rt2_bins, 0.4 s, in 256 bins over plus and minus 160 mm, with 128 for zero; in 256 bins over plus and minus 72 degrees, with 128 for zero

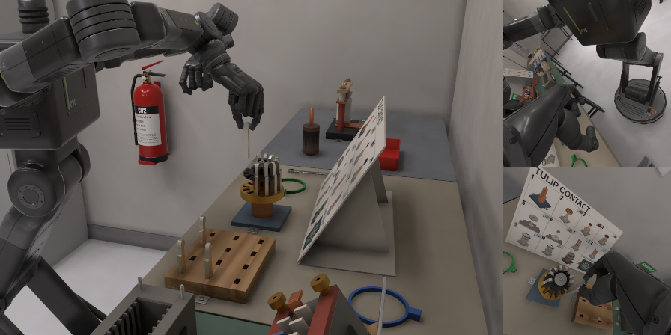R 491 -111 1144, 1 0 -100, 92 -40 1, 4, tips 15 34 124, 16 60 125, 7 45 63, -10 43 56, -22 42 51. L 339 170 1152, 0 0 -100, 51 86 0, 30, tips 16 -16 107, 16 -78 108, 6 -43 74, -10 -40 66, -21 -39 59. Base. Camera 554 -1136 1430, -5 93 -36, 100 5 -1

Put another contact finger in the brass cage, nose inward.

0 134 159 108 128 128 94 255 128 128 128 128 128 128 128 128 128 128 128 128 128 128 128 128 129 128 128 128 128 176 128 128 128 128 128 128 128 128 128 128 128 128 128 128 128 128 128 128
